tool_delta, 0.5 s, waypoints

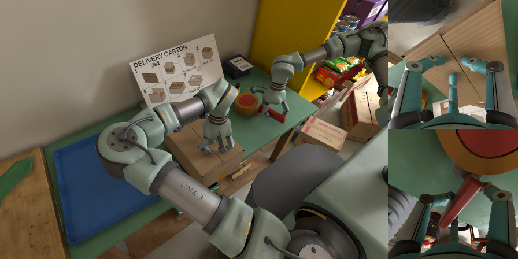R 326 698 645, 0 100 -8, 77 5 64, 57, tips 0 -4 143, 41 28 147, -47 31 147. L 61 606 410, 0 100 0, -81 0 -59, 38, tips 0 28 145, 23 -13 145, -23 -13 145. Base. Camera 733, -1 78 63, 100 2 0

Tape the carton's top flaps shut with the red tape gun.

R505486429538470507485t500514492i490486498m508487499 L500501505500500500510t500504501i504498502m496498502 B500500500
